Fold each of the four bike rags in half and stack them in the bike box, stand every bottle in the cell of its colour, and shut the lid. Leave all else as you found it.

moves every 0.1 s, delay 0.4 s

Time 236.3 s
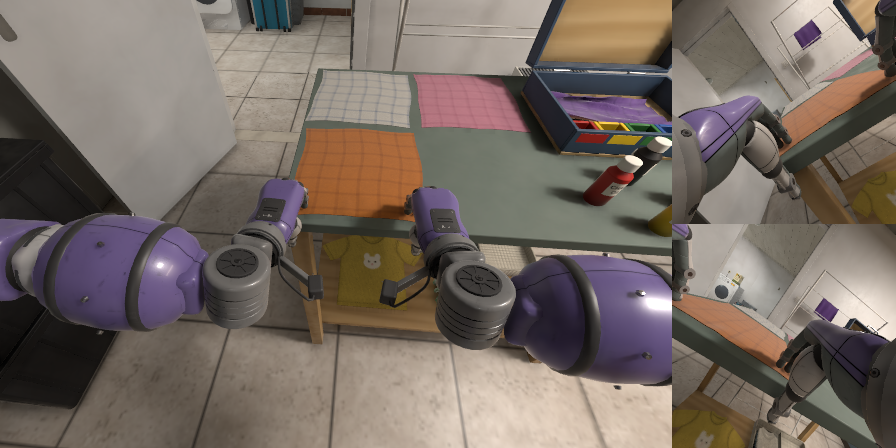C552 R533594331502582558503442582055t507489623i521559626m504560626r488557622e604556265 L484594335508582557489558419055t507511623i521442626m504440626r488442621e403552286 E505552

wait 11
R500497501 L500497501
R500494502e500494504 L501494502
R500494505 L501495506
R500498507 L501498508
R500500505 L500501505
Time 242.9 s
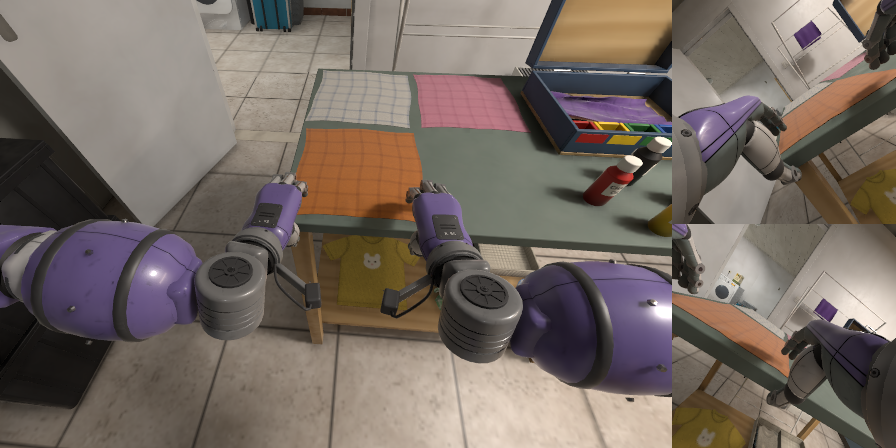C552 R533593328502582558503442582065t515506624i521587625m504587625r488587621e605556264 L483594332508582557489557419065t515494624i521413626m504413625r487413622e402553285 E505552

R500500498 L500501498
R500500498
hold
L499500500
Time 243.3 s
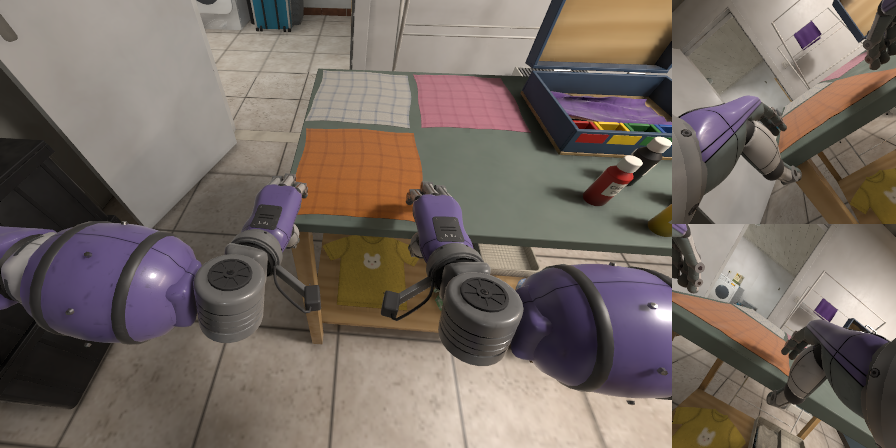C552 R533594327502582558503442582065t515506624i521587625m504587625r488587621e605556264 L483594331508582557489557419065t515494624i521413626m504413625r487413622e402553284 E505552

hold
hold
R500504500 L500504500e501499502
R500507501 L500507500
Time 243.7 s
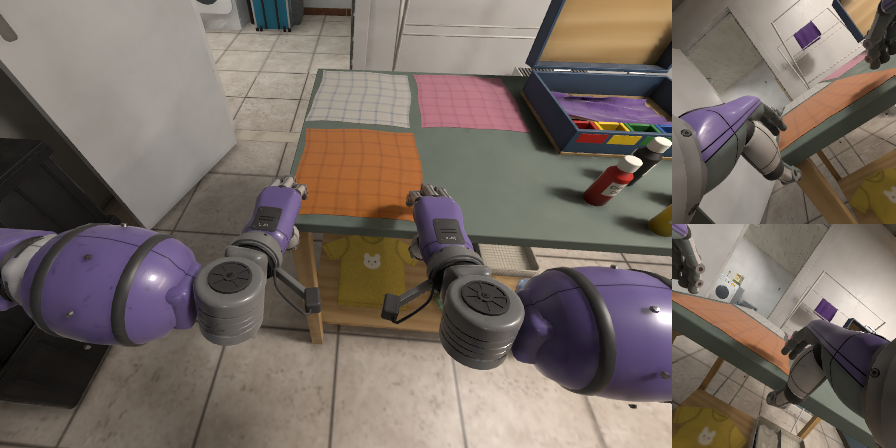C552 R533594327502582558503442582065t515506624i521587625m504587625r488587621e605557264 L483594331508582557489557419065t515494624i521413626m504413625r487413622e402553284 E505552

R500508501 L501508501
R500508500 L501508501
R500506499 L500506500
R500504500 L499503500
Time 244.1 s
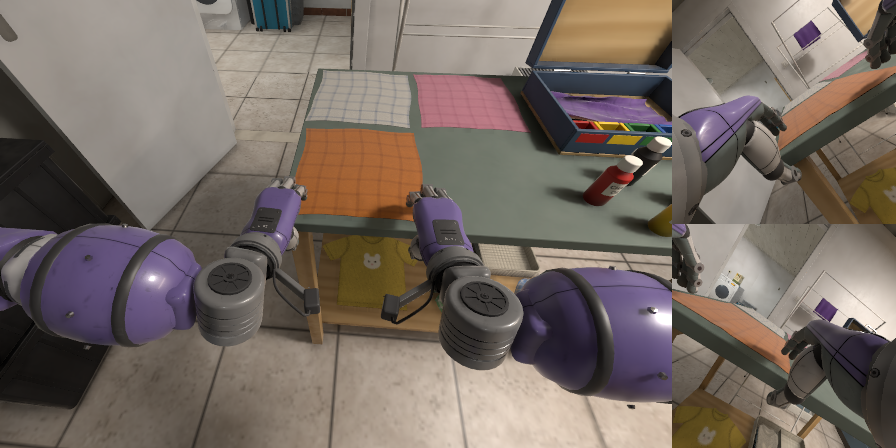C552 R533595327502582557503442582065t515506624i521587625m504587625r488587621e605557264 L483595331508582557489557419065t515494624i521413626m504413625r487413622e402553284 E505552

L500502500
R500502500 L500502500
R499502498 L500502498
R499501497 L499501497
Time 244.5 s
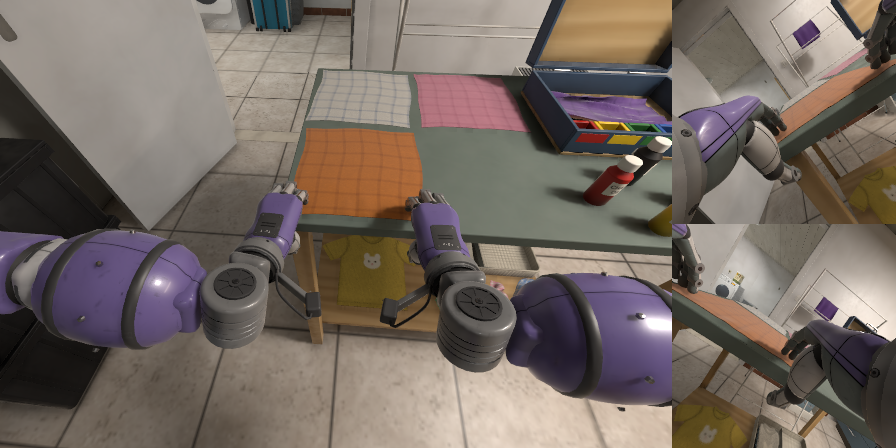C552 R533598327502582558503442582065t515506624i521587625m504587625r488587621e605558263 L483598331508582557489557419065t515494624i521413626m504413625r487413622e403554284 E505552

R499500496 L500500497
R500500496 L500500496
R500501497 L500500496
R500501497 L499500497
